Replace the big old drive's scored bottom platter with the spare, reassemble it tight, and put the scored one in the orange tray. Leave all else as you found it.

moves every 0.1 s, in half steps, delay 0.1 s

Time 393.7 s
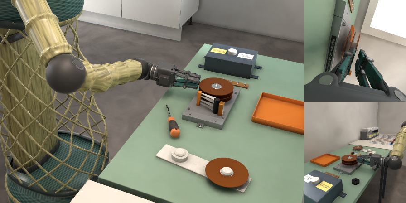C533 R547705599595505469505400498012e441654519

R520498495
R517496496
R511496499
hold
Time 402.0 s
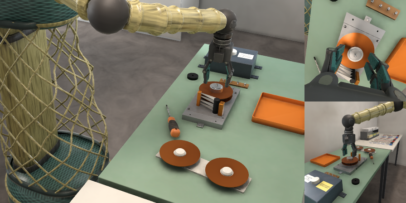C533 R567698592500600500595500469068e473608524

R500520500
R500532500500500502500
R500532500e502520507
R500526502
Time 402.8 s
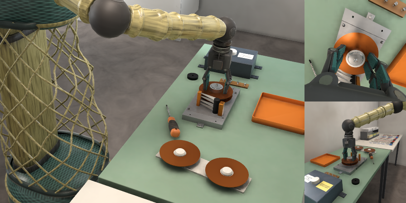C533 R567705592500600500595500469064e474612525

hold
hold
hold
hold
R500482502
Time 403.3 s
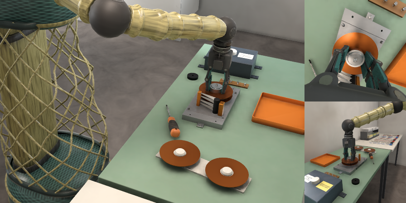C533 R567705592499600500595501469046e474612526

R498462500
R497450495e493478488
R491448485500502500500e485476480
R479454453500506500500e466476463
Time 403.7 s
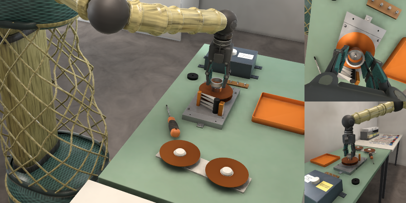C533 R567697592500600500595500469046e473608524

R464464421500510500500e444478444
R453482399500514500500e429484437
R449494392500516500500e423488437
R451508391500516502500e424496443
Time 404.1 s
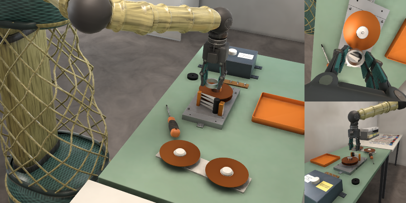C533 R558691574500600500592500461046e462603513

R453518391500514502500e424502450
R453526393500514502500e425502454
R450530395500514500500e426504458
R450534395500514500500e427508463
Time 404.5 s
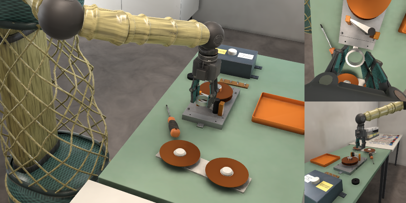C533 R547695550500600500587500451046e445603502

R454536396498514500500e432508468
R454540397498516501500e435510473
R454538397500514500500e438508476
R455532402500514500500e441506479
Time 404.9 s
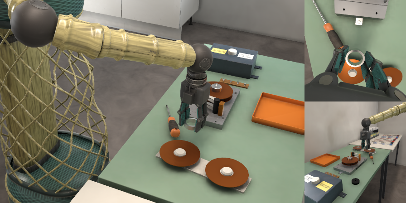C533 R537703527500600500581500441046e430605495

R457528409498512500500e449508483
R468518430498510500500e462504488
R478510455e477500492
R490502481e488502497
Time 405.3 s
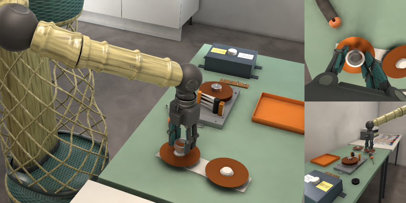C533 R528709509500600500576500435046e419606491

R497500495500502502500e498500500
Re502498500
R501498502500500500500
R500498502
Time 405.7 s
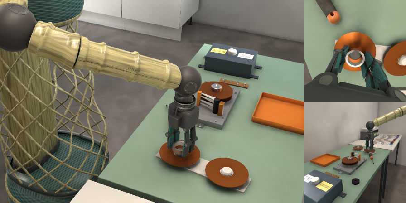C533 R528709507499600500575500434046e418607491

R500502502
R499506504500500498500
R501510504
R500510502
